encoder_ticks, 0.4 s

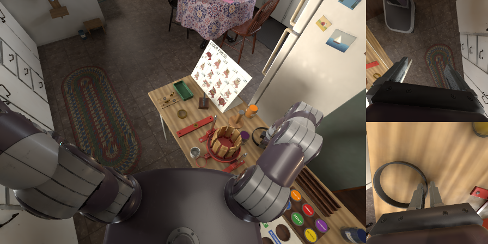R joints 42 76 24 58 -1 21 -99, 383 -480 41, -1 0 -100, -84 54 1, 18. L joints 59 1 30 116 0 32 -59, 211 435 372, 0 0 -100, 1 100 0, 94. Torso joints 906. Base. Camera 9 -1 965, 50 0 -87, -1 -100 0
2526,2916,2320,2713,2040,2292,927,18,2714,2060,2392,3373,2043,2414,1380,94,906,0,0,2048

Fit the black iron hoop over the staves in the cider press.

2527,2940,2316,2696,2049,2288,916,18,2714,2060,2392,3373,2043,2414,1380,94,906,0,0,2048
